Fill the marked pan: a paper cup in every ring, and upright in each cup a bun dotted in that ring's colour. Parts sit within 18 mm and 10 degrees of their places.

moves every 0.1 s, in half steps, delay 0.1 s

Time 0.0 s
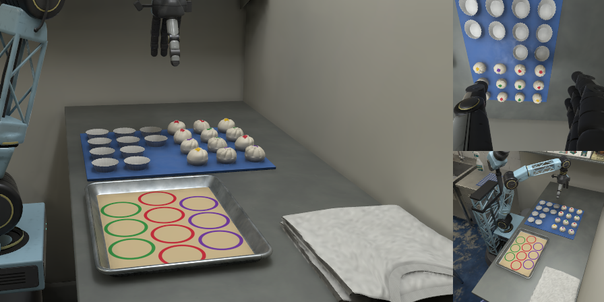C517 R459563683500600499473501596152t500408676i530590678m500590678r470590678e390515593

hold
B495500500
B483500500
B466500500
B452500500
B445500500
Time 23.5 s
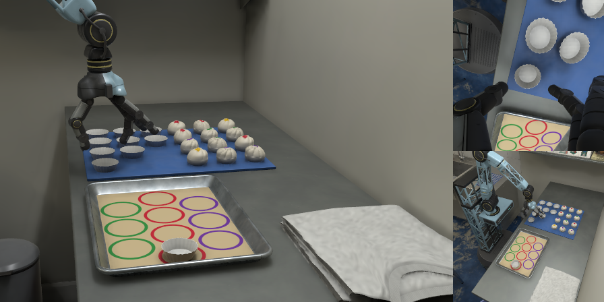C517 R424608612503600501586498551078t500448676i530620661m500550678r470625657e344462572

Ri500503497
R502500499
Ri500503497
Ri500506494
R500502500
R500514500
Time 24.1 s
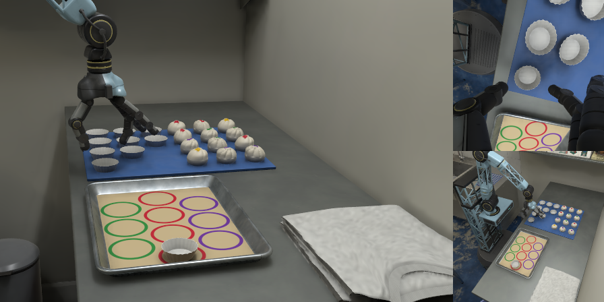C517 R424608612502600501586497551078t500448676i530618663m500550678r470625657e344462572

R502528499
R501542497
R501548497t500502500m500498500
R500544500i500505495r500499501
R500536500i500504496r500497503
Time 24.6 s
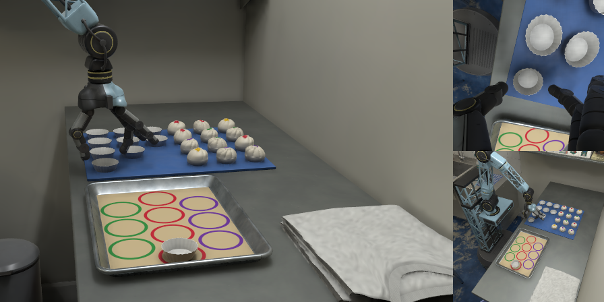C517 R424617611502600501586498551077t500449676i530619662m500549678r470625657e352463576

R500524500500500500500t500501500i500506495r500501500
R500516500t500501500i500505496m500498500r500499501
R500508500i500506495m500499500r500501499
Rt500501500i500502498m500498500r500499500
Ri500502498m500500501r500503497
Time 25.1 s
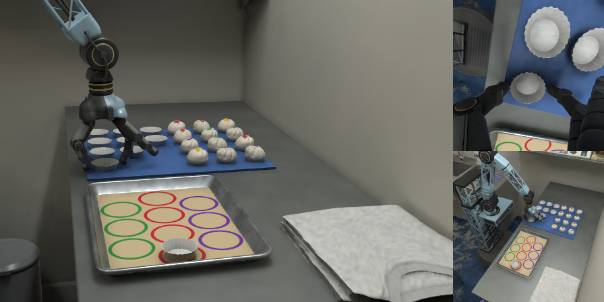C517 R424622612502600501586498551074t500450676i530623658m500547678r470622659e355464577

Rt500502500m500498500r500503497
Rt500505500m500495500
hold
Rt500505500m500495500
Rt500505500m500495500
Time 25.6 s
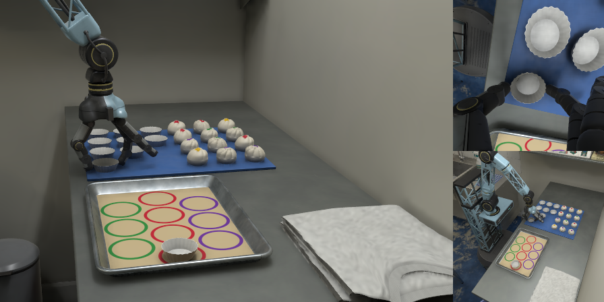C517 R424622612502600501586498551064t500454676i530622659m500542678r470621660e355464577

Rt500501500m500499500
R500498500i500501499m500498500r500502498
R500490500
R500478500i500500499r500501499
R500456500t500501500i500501499
R499442498
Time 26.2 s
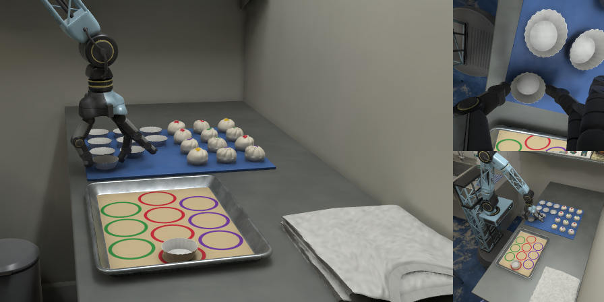C517 R424617612502600501586498551064t500454676i530619662m500542678r470619662e352463575

R499440498
R500452500
R501474502t500502500i500502498
R500490500
hold
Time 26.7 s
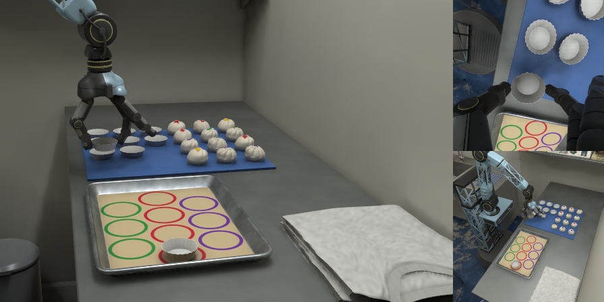C517 R424607611502600501586498551063t500455676i530618663m500542678r470619662e344462572

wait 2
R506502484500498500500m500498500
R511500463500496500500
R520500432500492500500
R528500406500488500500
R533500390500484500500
